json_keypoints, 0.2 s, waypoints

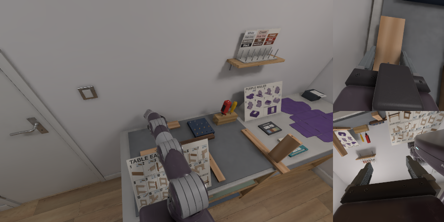R 293 -100 197, 2 100 1, -100 2 1, 94. L 149 772 37, 61 10 -79, 2 -99 -11, 70. Base. Head 75 42. Camera -37 84 835, 19 72 -67, 97 -26 0
{"right": {"points": [291.2, -220.3, 195.7, 349.9, -101.2, 196.3, 236.2, -99.5, 197.9]}, "left": {"points": [76.6, 760.4, 132.0, 150.3, 727.2, 32.5, 148.6, 816.8, 42.2]}, "base": [0.0, 0.0, 0.000], "head": [1.308, 0.726]}

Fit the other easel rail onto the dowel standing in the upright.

{"right": {"points": [263.2, -227.6, 151.7, 321.9, -108.5, 152.6, 208.2, -106.7, 154.3]}, "left": {"points": [89.7, 749.2, 174.1, 163.2, 720.8, 75.2, 161.8, 800.5, 83.7]}, "base": [0.1, -0.2, 0.000]}
